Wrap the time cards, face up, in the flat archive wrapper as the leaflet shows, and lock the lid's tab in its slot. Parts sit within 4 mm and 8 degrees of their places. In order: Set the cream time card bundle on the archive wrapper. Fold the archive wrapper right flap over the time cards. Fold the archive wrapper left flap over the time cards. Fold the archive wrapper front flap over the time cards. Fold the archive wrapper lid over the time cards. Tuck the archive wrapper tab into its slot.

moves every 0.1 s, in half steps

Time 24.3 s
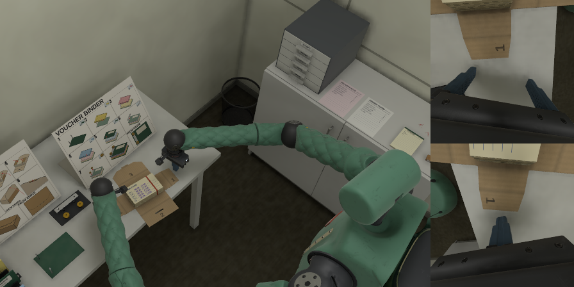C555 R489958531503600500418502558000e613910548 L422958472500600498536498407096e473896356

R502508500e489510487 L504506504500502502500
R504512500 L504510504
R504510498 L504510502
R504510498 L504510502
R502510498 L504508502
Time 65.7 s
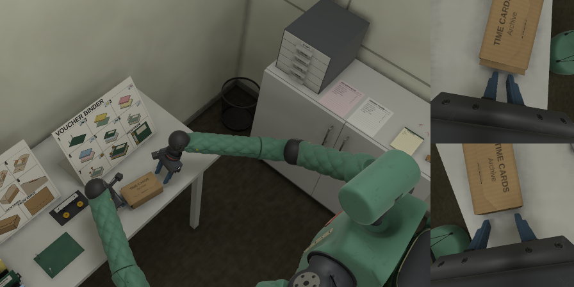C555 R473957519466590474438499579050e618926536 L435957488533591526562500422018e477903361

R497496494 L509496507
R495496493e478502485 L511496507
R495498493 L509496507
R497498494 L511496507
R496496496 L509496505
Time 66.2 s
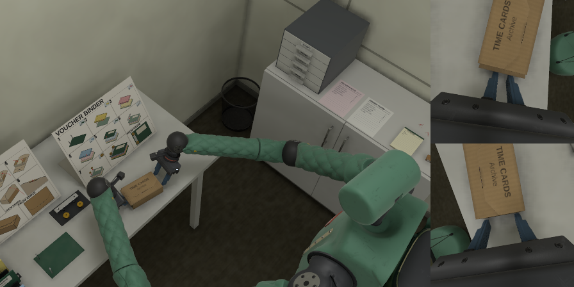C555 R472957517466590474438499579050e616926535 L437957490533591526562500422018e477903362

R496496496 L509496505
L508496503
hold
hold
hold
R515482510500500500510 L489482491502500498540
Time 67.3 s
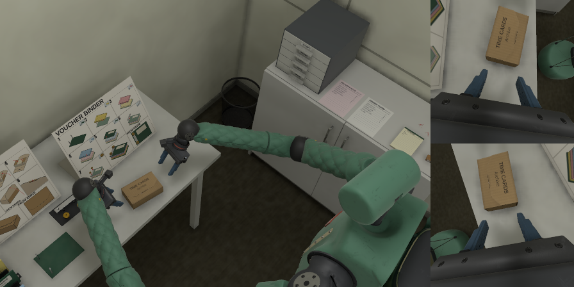C555 R479940523456584467438499579060e626926540 L430940485542584533562500422059e475899358

R528420519486500517500e523500509 L476422479514500481500
R522440517490498513500e513500506 L482442484510500485500
R511466507495498507500e502500500 L493466493
R506488503
L502494500
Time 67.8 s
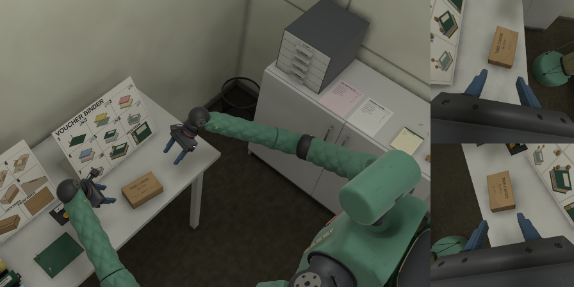C555 R483928526449577461438498578060e631926543 L426928481551577539562499422059e473896357

hold
hold
hold
hold
hold
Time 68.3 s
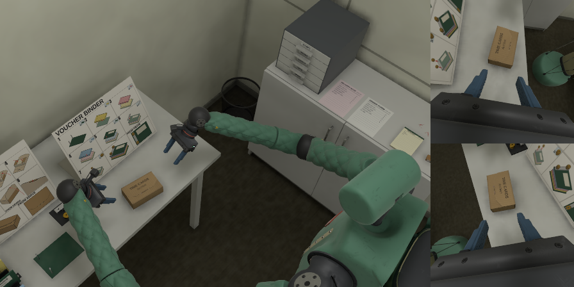C555 R483928526449577461438498578060e631926543 L426927481551577539562499422059e473896357

hold
hold
hold
hold
hold
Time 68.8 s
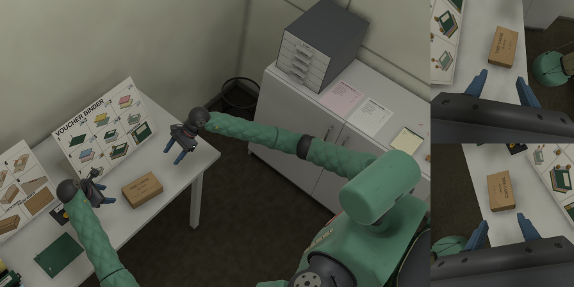C555 R483928526449577461438498578060e631926543 L426928481551577539562499422059e473896357

done
